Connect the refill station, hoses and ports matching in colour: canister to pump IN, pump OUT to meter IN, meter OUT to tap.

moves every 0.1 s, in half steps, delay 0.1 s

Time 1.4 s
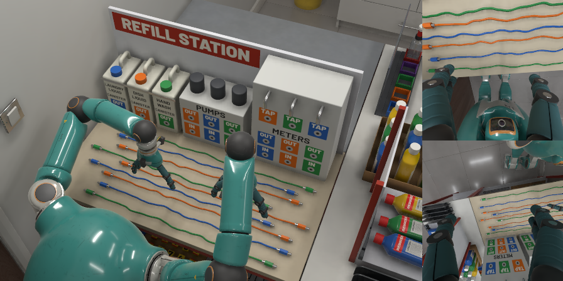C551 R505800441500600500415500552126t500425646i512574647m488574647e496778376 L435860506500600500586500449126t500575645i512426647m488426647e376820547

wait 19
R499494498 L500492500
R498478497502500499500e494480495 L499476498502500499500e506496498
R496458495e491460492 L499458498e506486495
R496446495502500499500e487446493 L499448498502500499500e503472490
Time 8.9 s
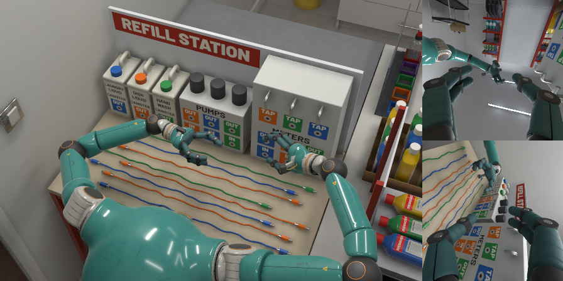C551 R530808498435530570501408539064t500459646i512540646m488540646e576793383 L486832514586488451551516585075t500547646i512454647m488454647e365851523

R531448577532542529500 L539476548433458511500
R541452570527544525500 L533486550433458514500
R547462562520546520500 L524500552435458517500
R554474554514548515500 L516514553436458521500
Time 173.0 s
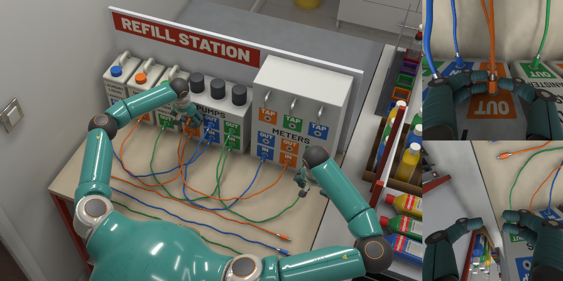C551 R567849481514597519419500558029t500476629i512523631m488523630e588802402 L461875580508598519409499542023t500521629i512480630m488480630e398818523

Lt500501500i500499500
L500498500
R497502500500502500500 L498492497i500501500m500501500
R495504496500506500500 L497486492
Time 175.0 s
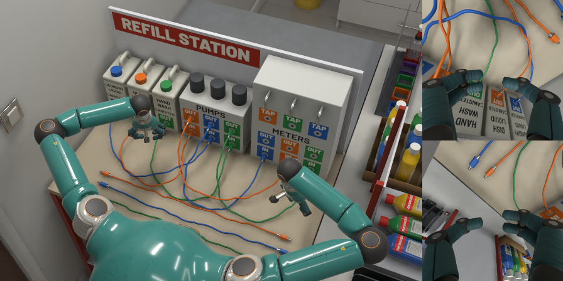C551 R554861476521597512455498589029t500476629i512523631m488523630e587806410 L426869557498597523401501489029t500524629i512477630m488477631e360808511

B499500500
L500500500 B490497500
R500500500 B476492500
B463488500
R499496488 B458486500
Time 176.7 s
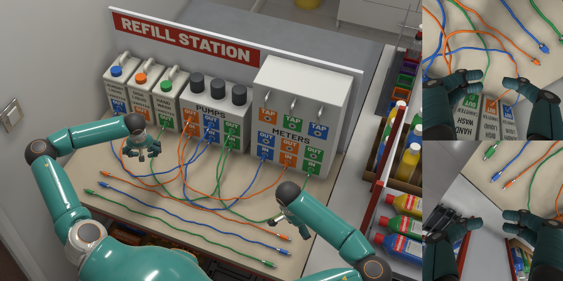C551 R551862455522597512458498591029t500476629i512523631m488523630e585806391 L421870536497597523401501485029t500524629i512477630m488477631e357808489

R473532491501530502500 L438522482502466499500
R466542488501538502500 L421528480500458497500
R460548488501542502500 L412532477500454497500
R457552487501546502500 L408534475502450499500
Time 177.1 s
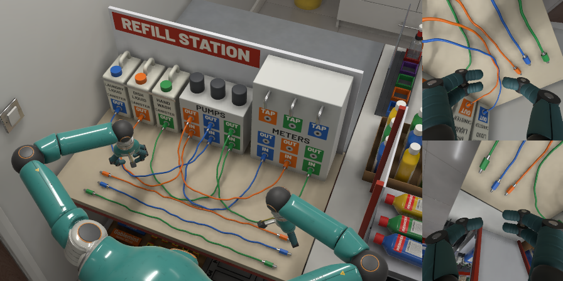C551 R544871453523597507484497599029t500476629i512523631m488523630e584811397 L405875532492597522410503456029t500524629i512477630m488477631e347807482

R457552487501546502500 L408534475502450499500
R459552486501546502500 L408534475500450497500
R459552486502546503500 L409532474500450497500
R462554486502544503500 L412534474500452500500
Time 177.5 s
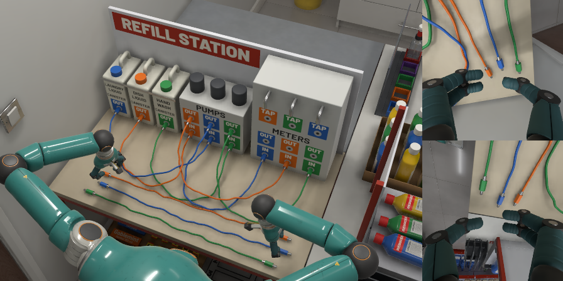C551 R535882450524597500518496598029t500476629i512523631m488523630e582818407 L385883526486597519433505426029t500524629i512477630m488477631e338804471

R465554487501540502500e486532531 L419536476500456500500
R473548491500530500500 L434538483502466499500
R481540495501520502500 L453536488502476499500
R490530497501512502500 L474528492500486500500
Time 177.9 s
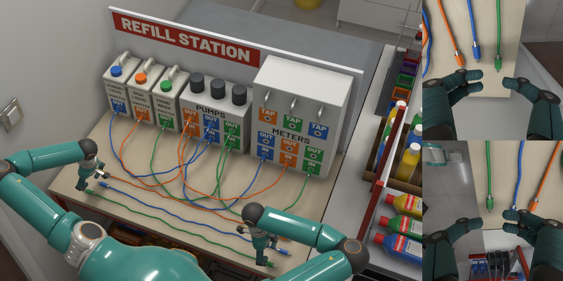C551 R529892447523597495540495591029t500476629i512523631m488523630e579825412 L371891522482597515455505411029t500524629i512477630m488477631e334802466

R497520500 L490520497500494500500
R500510500
L500504500
hold
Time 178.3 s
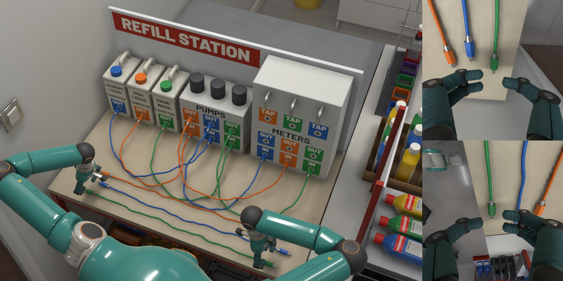C551 R528895447522597495542495590029t500476629i512523631m488523630e579827412 L369893522482597514458506410029t500524629i512477630m488477631e334803466

hold
R502510499t500501499i500498499 L503512498t500499500i500501500m500502499
R502524499t500506498i500495498m500496499 L506524498t500495498i500504499m500505498
R503538500t500502499i500498499m500499500 L508538497t500498499i500502499m500502499
R503544500t500506497i500495498m500495498 L509546498500498500500t500494498i500505498m500505498
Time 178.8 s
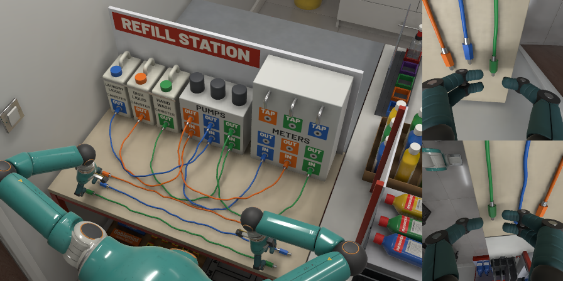C551 R529898447522597495542495590025t500479628i512520630m488522630e579830412 L370897522482597514457505410024t500521628i512479630m488480630e335805468

R503542500t500499500i500499500m500499500 L508544497t500501501i500499501m500499501
R502532499t500498502i500501501m500500501 L504534499m500498501
R500520500 L502522499t500503502
R500514500500502500500t500502501i500497501m500497501 L500514500t500497501i500504501m500504501
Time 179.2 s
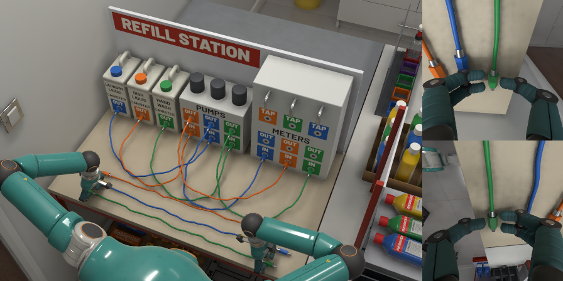C551 R529906447522597495542495590023t500479629i512519630m488520630e578834412 L371905521482597514458505409024t500521629i512480630m488480630e336809471

R500508500t500505500m500496500 L500510500t500495500
R500504500t500505500i500495500m500495500 L500506500t500494500i500505500m500505500
Rt500504500i500496500m500495500 Li500505500m500505500
Rt500503500i500496500m500495500 Lt500497500i500504501m500505500
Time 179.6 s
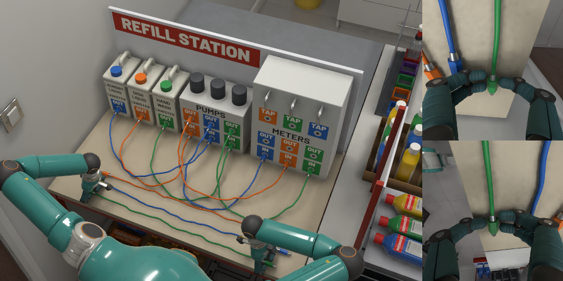C551 R529908447522597495543495590016t500483629i512516630m488517630e578835412 L372907522482597514458506409015t500516629i512484630m488484631e336809471

Rt500503500i500496501m500495500 Lt500503500i500504501m500501500
Rt500498500i500496501m500501500 Li500504501m500499499
Ri500496501 Li500504501
Rt500510494i500494497m500491496 Li500504501
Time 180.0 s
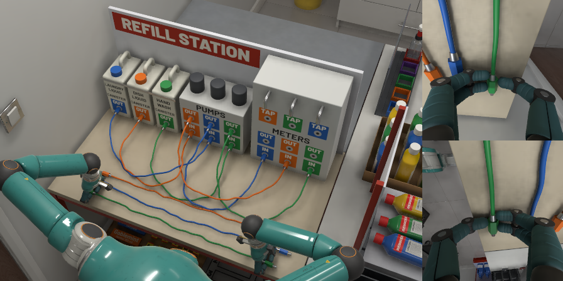C551 R529908447522597495543495590012t500483630i512512630m488515631e578834412 L372907522482597514458506409014t500518629i512489629m488485631e336809471

Rt500521486i500487492m500483490 Li500504501
Rt500526479i500482486m500477485 Lt500493497i500502499m500504498
Rt500524481i500480486m500477485 Lt500482490i500509494m500513493
Lt500475482i500516489m500520488
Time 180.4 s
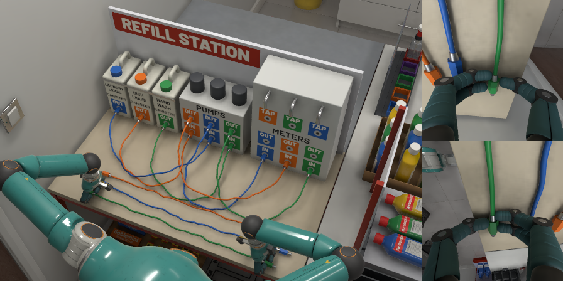C551 R529908447522597495543495590008t500487628i512511629m488514630e578835412 L372907521482597514458506409011t500517629i512491629m488486629e336809471

Rt500524481 Lt500475481i500520487m500521487
Ri500479487m500476485
Lt500476482
Li500521487m500522487
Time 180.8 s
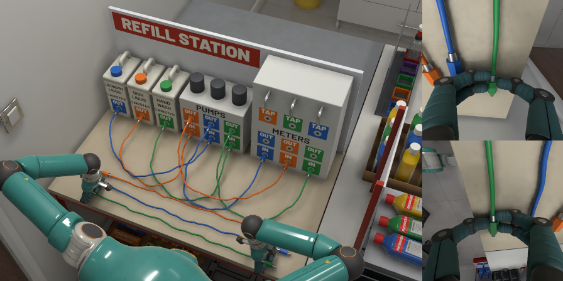C551 R529907447522597495543495590008t500487628i512511630m488514630e578834412 L372907521482597514458505409008t500514627i512490629m488486629e336809471

Li500522486
hold
Lt500475481m500523485
hold
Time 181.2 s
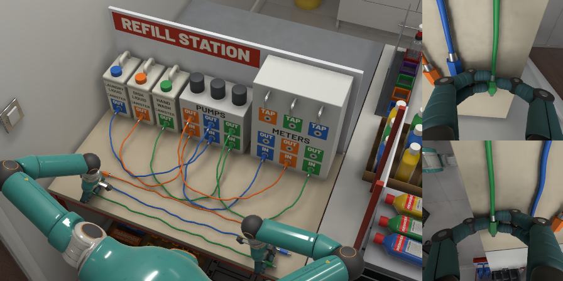C551 R529907447522597495543495590008t500487628i512511630m488514631e578834412 L372907521482597514458505409008t500513628i512490630m488487630e336809471

hold
hold
hold
hold
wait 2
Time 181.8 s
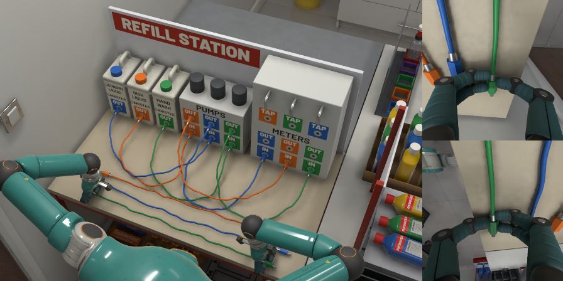C551 R529907447522597495543495590008t500487628i512511630m488514631e578834412 L372907521482597514458505409008t500513628i512490630m488486630e336809471

hold
hold
hold
hold
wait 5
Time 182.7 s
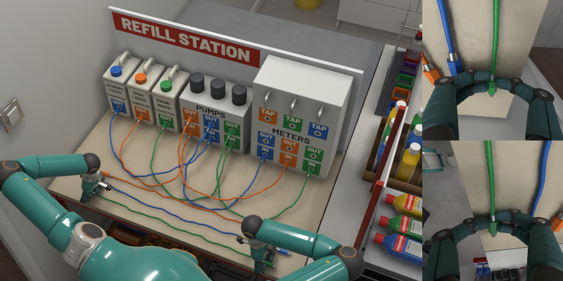C551 R529907447522597495543495590008t500487628i512511630m488514631e578834412 L372907521482597514458505409008t500513628i512490630m488486630e336809471

hold
hold
hold
hold
hold
hold
Rt500525480i500478485m500475484
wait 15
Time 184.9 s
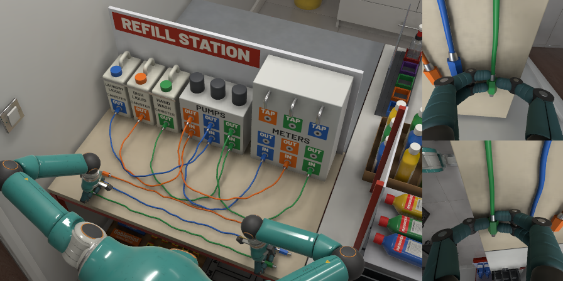C551 R529907447522597495543495590007t500487628i512510630m488513631e578834412 L372907521482597514458505409008t500513628i512490630m488486630e336809471

hold
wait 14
R500498500 L499500498
R499490498 L499492498
R499472498t500525481i500479486m500476485 L499474498
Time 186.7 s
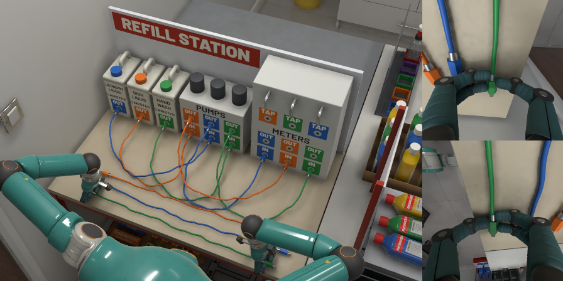C551 R529907447522597495543495590007t500487629i512510630m488513631e578834412 L371906521482597514458505409007t500513628i512490630m488486630e336809471

R499452498t500522483i500482488m500478487 L499454498t500477483i500521486m500522487
R497430500500498500500t500520486i500484490m500480489e504454502 L500434497t500480486i500519488m500519489
R498416501500496500500e504444502 L502420499500502497500t500481487i500518489m500518490
R497404502501492502500 L503406500502508493500m500518490
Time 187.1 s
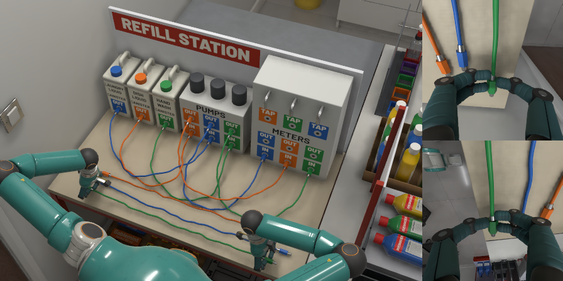C551 R528895447522597495542495591007t500487629i512510631m488513631e579825412 L372895521482597514458506409007t500513629i512490631m488487631e334803466

R496402501501488502500 L503402498503512490500t500478484i500520487m500520488
R496410501503484500500 L503410498505512486500t500480486i500518488m500518489
R496426501501484502500 L503426498503512485500
R496448501501488502500 L502448499503512488500e488490464
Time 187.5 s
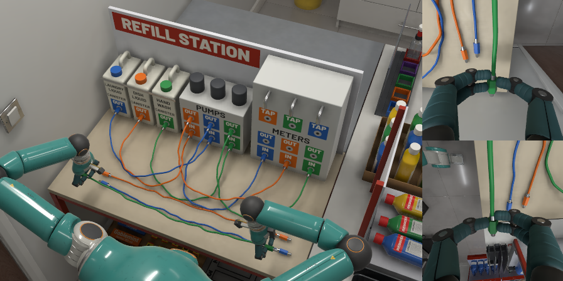C551 R528875447522598499533493594007t500487630i512510631m488513631e580814410 L372875520492598519451512413007t500513629i512491631m488487631e331795455

R497468500501492502500 L500468500502508493500
R498486501 L500486500
R501496502500498500500
L500500500499500498500
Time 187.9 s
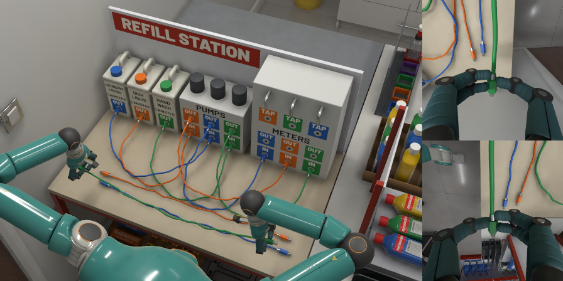C551 R527869447521598501528493596007t500487630i512510631m488513631e580812410 L373869520497598520448516416007t500513629i512491631m488487631e329795452

hold
hold
L500502500
hold
B501501500
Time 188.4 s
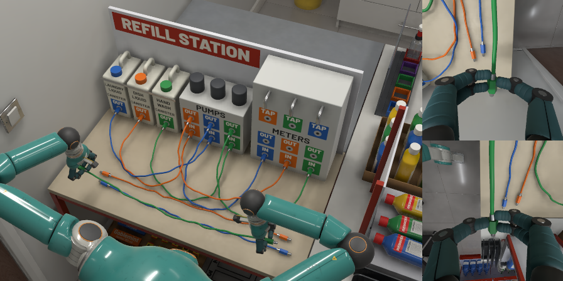C551 R527869447521598501528493596007t500487630i512510631m488513631e580812410 L373869520498598520448516416007t500513629i512491631m488487631e329795452

B507505500
B517513500
B528521500
B535526501
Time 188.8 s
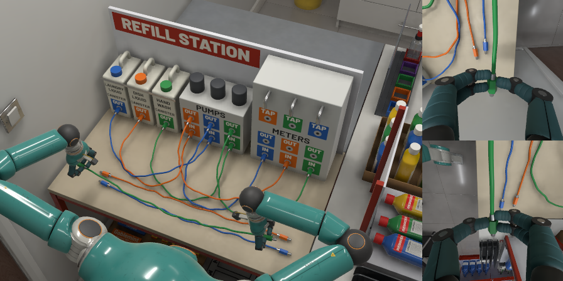C551 R526869452521598502528492596007t500487630i512510631m488513631e579812413 L372868525498598520448516416007t500513629i512491631m488487631e328795455

B536527501
B531523500
B522516500
hold
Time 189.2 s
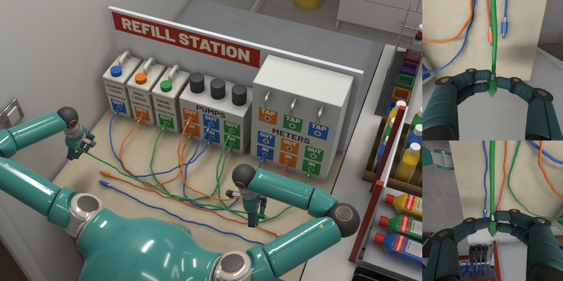C551 R522869472521598501528493596007t500487630i512510631m488513631e574812434 L367870545498598519448515416007t500513629i512491631m488487631e324795476

hold
R501498492
hold
hold
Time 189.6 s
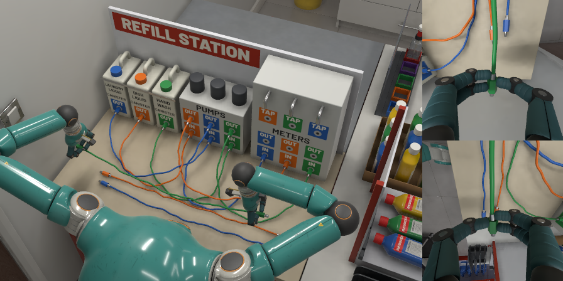C551 R522869471521598502528493596007t500487630i512510631m488513631e574812434 L367869544498598520448516416007t500513629i512491631m488487631e324795476

hold
hold
hold
hold
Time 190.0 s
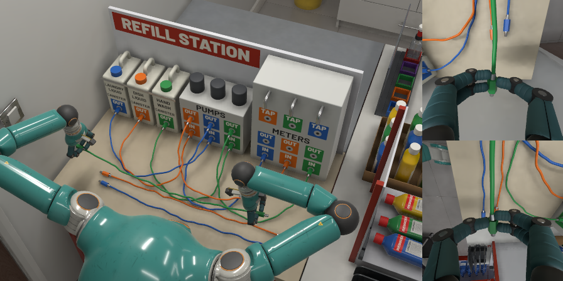C551 R522869472521598501528493596007t500487630i512510631m488513631e574812434 L367869544498598520448516416007t500513629i512491631m488487631e324795476

hold
hold
hold
hold
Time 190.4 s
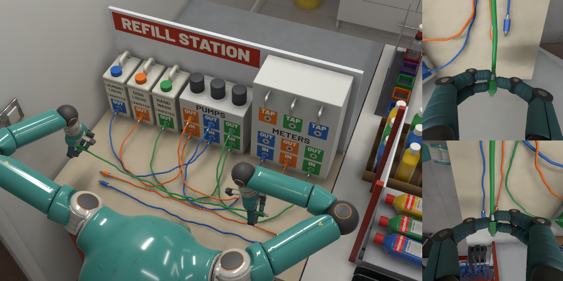C551 R522869472521598501528493596007t500487630i512510631m488513631e574812434 L367869544498598520448516416007t500513629i512491631m488487631e324795476

hold
hold
hold
hold
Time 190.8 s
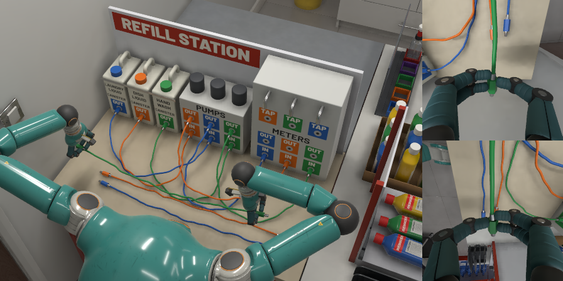C551 R522869472521598501528493596007t500487630i512510631m488513631e574812434 L367869544498598520448516416007t500513629i512491631m488487631e324795476

hold
hold
hold
hold
R505496504500498500500 L513496497502502499500
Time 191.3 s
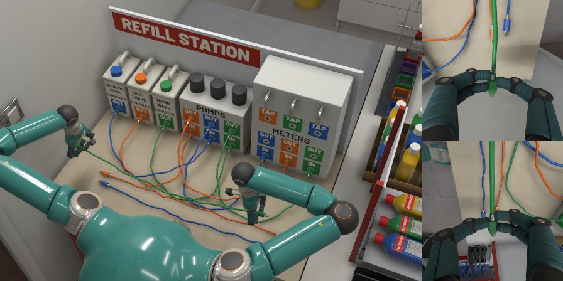C551 R522869472521598501528493596007t500487630i512510631m488513631e574812434 L367869544498598520448516416007t500513629i512491631m488487631e324795476

R511494511500496500500 L531490494504504495500
R520488520501492502500 L552478486509506488500
R529482528502488503500 L573466477515508483500
R539474538501486504500 L598462480512510486500
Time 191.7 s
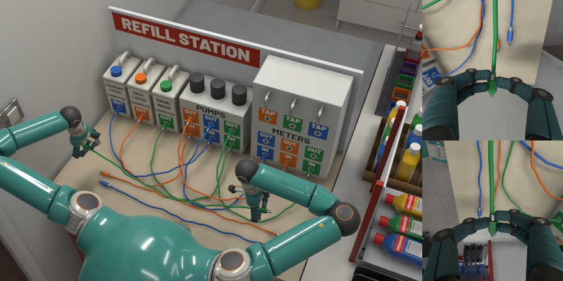C551 R526866476520598503522492597007t500487630i512510631m488513631e575811432 L378865541506596526446525420007t500513629i512491631m488487631e323794474

R547470545500482507500 L620466489504510492500
R551468554500478507500 L633470496499510496500
R554470554502476506500 L634470498499510498500
R552476548505474504500 L632470495498510497500
